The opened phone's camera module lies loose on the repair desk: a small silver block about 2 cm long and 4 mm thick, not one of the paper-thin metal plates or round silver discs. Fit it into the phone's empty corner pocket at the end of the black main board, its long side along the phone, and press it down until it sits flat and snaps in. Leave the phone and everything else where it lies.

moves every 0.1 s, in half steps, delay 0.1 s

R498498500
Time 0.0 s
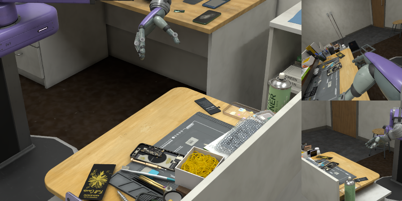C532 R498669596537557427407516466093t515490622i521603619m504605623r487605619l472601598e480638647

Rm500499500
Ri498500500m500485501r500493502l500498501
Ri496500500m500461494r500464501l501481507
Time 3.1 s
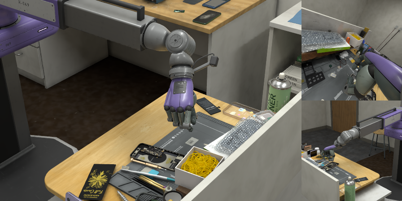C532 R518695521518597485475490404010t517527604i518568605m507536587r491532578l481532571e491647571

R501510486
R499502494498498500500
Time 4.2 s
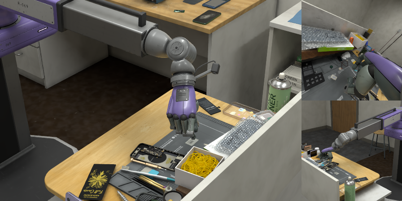C532 R518697518517597485479489403010t517527604i518568605m507536587r491532578l481532571e491650568

hold
hold
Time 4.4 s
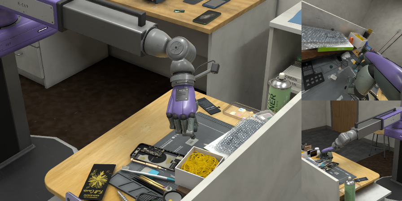C532 R518697518517597485479489403010t517527604i518568605m507536587r491532578l481532571e491650568

R509512496504500499500
R522528490509498498500
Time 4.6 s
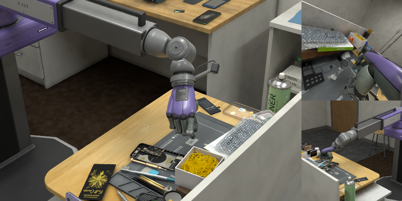C532 R518697518517597485479489403010t517527604i518568605m507536587r491532578l481532571e491650568

R531546486513498499500
R534556485513498497500
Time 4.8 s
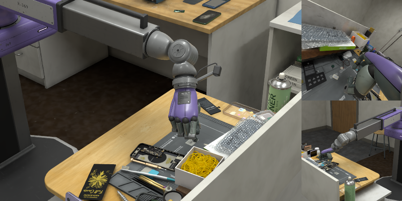C532 R521700518517598488479492403010t517527604i518568605m507536587r491532578l481532571e493651566

R527556489511498498500
R516548493507498497500
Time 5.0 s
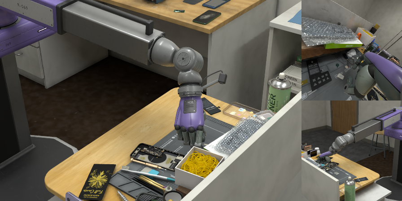C532 R524706516518598493480496402010t517527604i518568605m507536587r491532578l481532571e497655562

R507530497504500499500
R502518498
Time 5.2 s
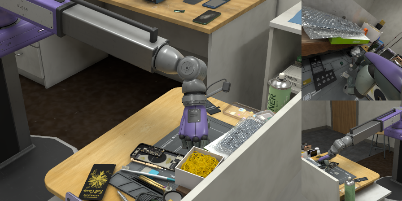C532 R527711515518598495481499402010t517527604i518568605m507536587r491532578l481532571e499659560

R500508500
hold
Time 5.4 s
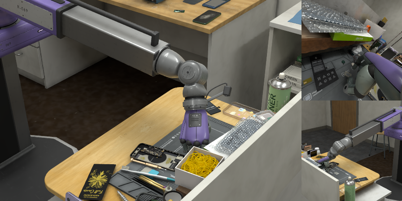C532 R527713515518598496480500402010t517527604i518568605m507536587r491532578l481532571e499661560

hold
hold
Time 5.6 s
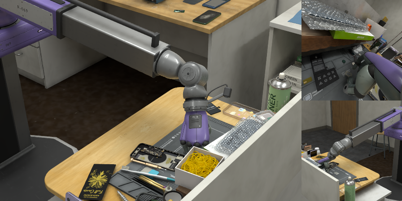C532 R527714515518598496480500402010t517527604i518568605m507536587r491532578l481532571e499662560

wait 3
R500500500
R500504498
R500508498
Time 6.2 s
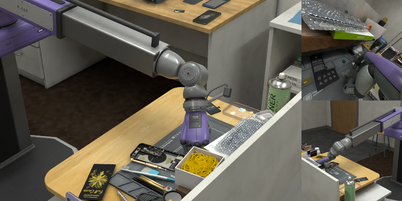C532 R527714515518598496480500402010t517527604i518568605m507536587r491532578l481532571e499662560

R500508498
R500508498
